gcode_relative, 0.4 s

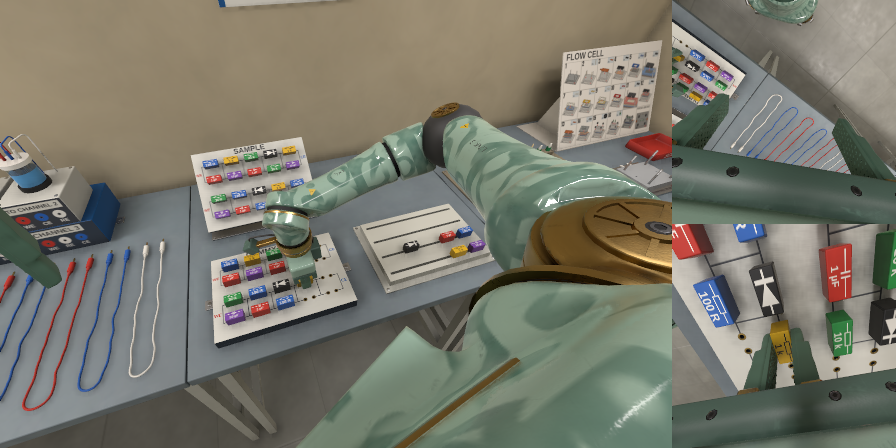R 406 -257 41, -3 -6 -100, 90 -43 0, 16. L 341 77 415, 0 0 -100, 0 100 0, 110. Base. Head -44 46. Camera 95 -56 596, 50 -48 -72, -69 -72 0

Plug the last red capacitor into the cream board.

T1 G91 G1 X-0.3 Y-0.4 Z0.1 A0.2 B-0.1 C-0.1 S27.8
